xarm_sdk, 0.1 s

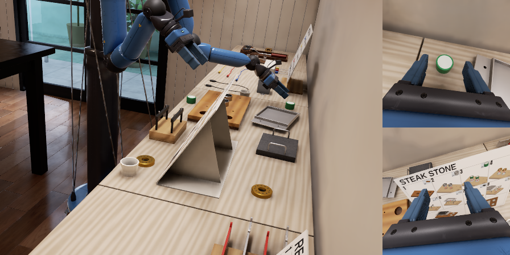R 497 -313 322, 77 6 -64, 7 -100 0, 70. L 670 418 74, 82 15 -56, 18 -98 0, 70. Base. Camera 976 -1450 603, -36 85 -38, 90 43 10
right.set_servo_cartesian([496.5, -313.1, 322.0, -180.0, -50.1, 4.2])
right.set_gripper_position(637)
left.set_servo_cartesian([669.9, 417.6, 74.0, 180.0, -56.0, 10.3])
left.set_gripper_position(637)
base.move(0.0, 0.0, 0.0)

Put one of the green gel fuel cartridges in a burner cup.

right.set_servo_cartesian([496.8, -313.0, 322.0, -180.0, -50.1, 4.2])
left.set_servo_cartesian([683.8, 420.5, 59.6, 180.0, -56.0, 10.4])
